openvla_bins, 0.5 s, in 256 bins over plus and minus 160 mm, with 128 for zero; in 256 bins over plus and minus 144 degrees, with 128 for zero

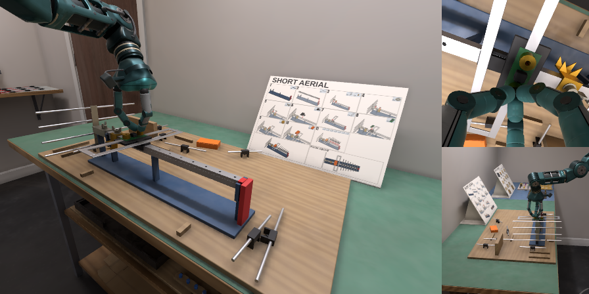R -211 -55 557, -5 92 39, -74 -30 61, 3, tips 0 -9 151, 9 5 151, -9 5 152. Base. Camera 315, 5 -92 -38

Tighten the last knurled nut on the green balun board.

128 122 126 130 98 116 0 128 128 128 128 128 128 128 128 128 128 128 128
